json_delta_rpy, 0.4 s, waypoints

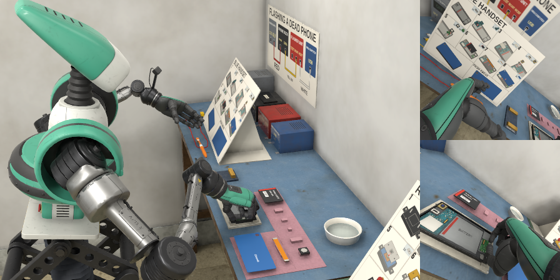R 472 -69 14, 14 3 -99, 99 -4 13, 0, tips 17 36 105, 18 56 108, 7 44 69, -10 41 61, -22 40 55. L 392 400 142, 38 -82 -42, -80 -52 30, 96, tips 15 12 123, 21 -106 124, 4 -106 125, -13 -107 122, -28 -104 102. Base. Camera 172 -1289 842, 16 90 -42, 98 -19 -4

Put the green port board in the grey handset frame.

{"right": {"position": {"x": 0.0, "y": 0.0, "z": -0.7}, "rotation": {"roll": 0.0, "pitch": -0.1, "yaw": 0.0}, "grip": 0.04, "thumb": {"thumb_x": 0.1, "thumb_y": -3.8, "thumb_z": 0.6}, "index": {"index_x": 0.0, "index_y": 2.5, "index_z": 0.1}, "middle": {"middle_x": -0.1, "middle_y": -0.1, "middle_z": 0.0}, "ring": {"ring_x": -0.1, "ring_y": 0.0, "ring_z": 0.0}, "little": {"little_x": 0.5, "little_y": -0.1, "little_z": 0.7}}, "left": {"position": {"x": 0.1, "y": 0.1, "z": 0.0}, "thumb": {"thumb_x": 0.0, "thumb_y": -0.1, "thumb_z": 0.0}, "middle": {"middle_x": 0.0, "middle_y": 0.1, "middle_z": 0.0}}, "base": {"forward": 0.1, "left": -0.2, "turn_left": 0.0}}
